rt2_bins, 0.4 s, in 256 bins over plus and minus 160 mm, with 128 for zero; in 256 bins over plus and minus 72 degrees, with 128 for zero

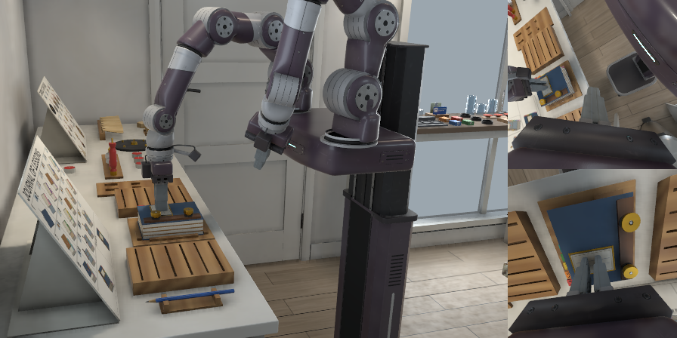R 459 -37 933, 0 1 -100, 1 100 1, 12. L 242 97 1072, 3 -52 -85, -77 54 -36, 0. Base. Camera 645 1284 1426, -30 -91 -28, -95 30 3

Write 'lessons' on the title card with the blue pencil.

0 124 114 158 128 128 128 223 150 152 118 119 132 157 195 128 128 128
